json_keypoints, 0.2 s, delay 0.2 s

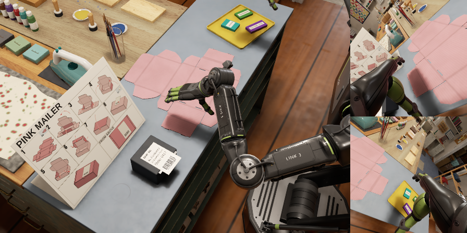R 458 -323 1122, -4 -6 -100, 98 -21 -3, 96, tips 15 -33 110, 21 126 110, 4 127 111, -13 128 107, -30 121 88. L 551 138 968, -2 6 -100, -99 13 3, 96, tips 15 33 110, 21 -126 110, 4 -127 111, -13 -127 108, -30 -122 87. Base. Camera 291 905 1955, 24 -56 -79, -93 -38 -1
{"right": {"points": [462.7, -316.1, 1241.8, 401.3, -310.8, 1123.6, 514.7, -334.9, 1120.6], "thumb": [15.0, -32.7, 109.9], "index": [21.0, 126.1, 110.5], "middle": [4.1, 127.2, 111.3], "ring": [-12.7, 127.8, 107.3], "little": [-29.7, 121.3, 87.9]}, "left": {"points": [553.3, 131.5, 1087.8, 493.6, 145.8, 969.5, 608.6, 131.1, 966.5], "thumb": [14.9, 33.1, 109.7], "index": [21.1, -126.1, 109.9], "middle": [3.9, -126.8, 111.4], "ring": [-12.6, -127.0, 107.6], "little": [-29.9, -122.3, 86.6]}, "base": [0.0, 0.0, 0.000]}

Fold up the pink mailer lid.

{"right": {"points": [462.5, -314.7, 1242.1, 401.3, -309.6, 1123.9, 514.7, -333.8, 1120.9], "thumb": [15.0, -33.1, 109.9], "ring": [-12.7, 128.2, 106.9], "little": [-29.4, 122.7, 86.8]}, "left": {"points": [553.1, 133.0, 1087.6, 493.5, 147.0, 969.3, 608.5, 132.4, 966.4], "thumb": [15.1, 33.3, 109.5], "index": [21.1, -125.7, 109.9], "ring": [-12.7, -127.8, 107.9], "little": [-29.9, -122.8, 87.0]}, "base": [45.2, -60.3, 0.095]}
